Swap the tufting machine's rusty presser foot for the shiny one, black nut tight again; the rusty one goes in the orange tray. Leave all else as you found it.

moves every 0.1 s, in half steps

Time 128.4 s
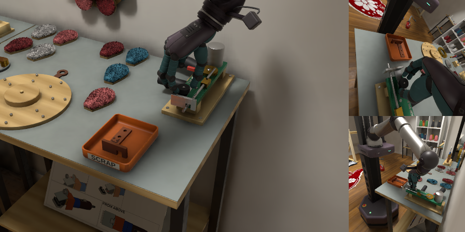C537 R506606425500600500408500461030t515524625i524569625m506569625r490540566l479539559e462522395

hold
hold
R499500498502504499500t500506500i500495500m500495500
R499500498502508499500
R499500498500516500500t500506500i500495500m500494500
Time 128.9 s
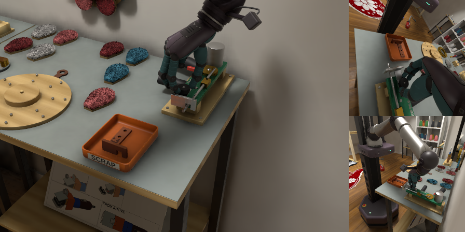C537 R506606425500600500407500462023t515528625i524565625m506566626r490540566l479539559e462522395

R498500497500526500500t500501500i500495500m500494500
R499500498500560500500t501507498i500497499m500497498r500500499
R499500498500596500500t502518494i499493497m499493496r500500497l500500498
R501498497500624500500t504529489i498489496m499489494l501500497
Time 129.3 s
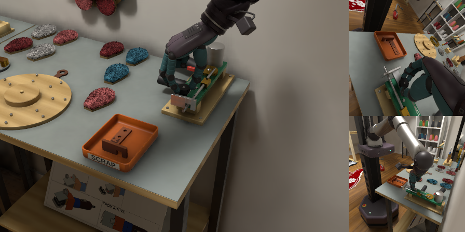C537 R506606425500600500400500491019t514529624i524563625m506563625r490540565l478539559e463519392

R499498498501636502500t505529489i498488496m499488495r500500497
R497496499502638499500i497487496r500500497l501501498e479412463
R497496499502640499500m500488495r500500497l501500498
R497496499502640499500r500500497l500500498
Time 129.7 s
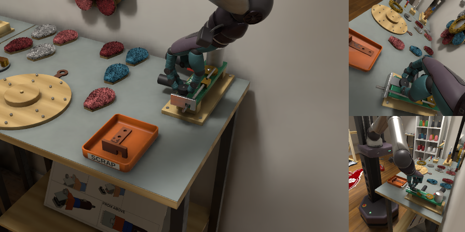C537 R506606425500600500424500565017t512531624i524563625m506563625r490540561l479540555e461506386

R497498499500640500500t507528489r500500497l500500498
R500498500500638500500
R500498500500638500500t511528489r500501498l500501498
R500498500502638499500
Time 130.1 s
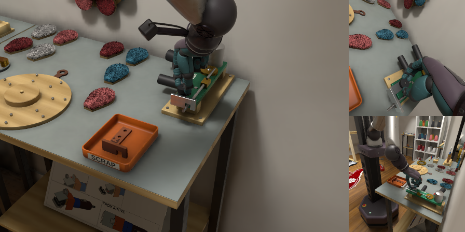C537 R506606425499600500495500600016t507531623i523561625m507563625r491540559l479540553e451493384

R500498500499640498500t516528489m499487495r499501498l500501498
R501498497499640498500
R501498497497640499500t520528489m499486494r499501499l500501499
R499498498499638498500t522528489m499488494
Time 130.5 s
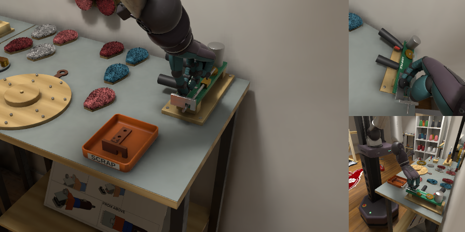C537 R507606425499600500569500572011t505535622i524562625m506560624r490541557l478541551e438486385

R495496503499634498500t512523492m499491496r500502499
R493496507499634498500t511523491i497484495m500493498
R492496514500634500500e510522520
R491498513500636500500e512540537
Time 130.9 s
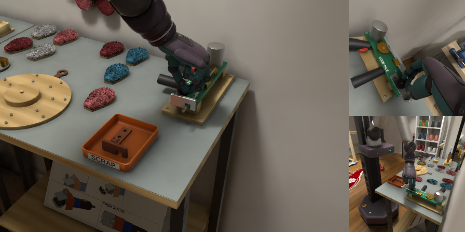C537 R508606423500600500600500501000t506545619i523559625m506555622r490543556l478542551e437485385

R489502512501636502500t511516494i499487496m499492497
R490502514500636500500
R491500515501636502500t510514494
R492500517501636502500t510513495i498490496m499487495
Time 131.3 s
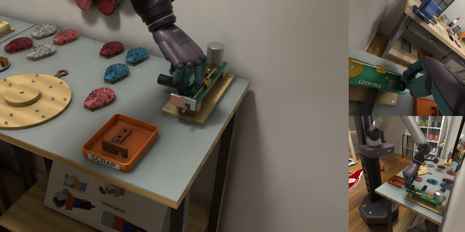C537 R507606423501600499569499428000t507551618i524554624m506558625r490543556l478542551e440495393

R494500516503634501500e560594535
R495502515501624502500
R496502512501610502500t509508497i497490496m499484492
R495502510501596502500i497490496m499483492
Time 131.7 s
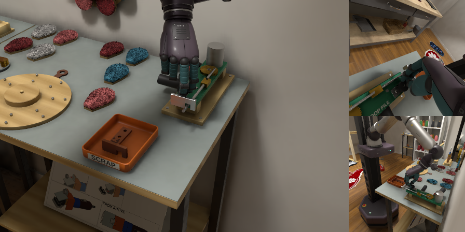C537 R507606424500600499502499400000t509556616i524553624m506560626r490543556l478542551e449510398

R495504510503586501500
R492504510503576501500t507503500i498493498m500485493
R495506510503566501500t506498502i499497499m501487494r500500501l500500501
R496506509503544501500t506500501i499497499m501487494
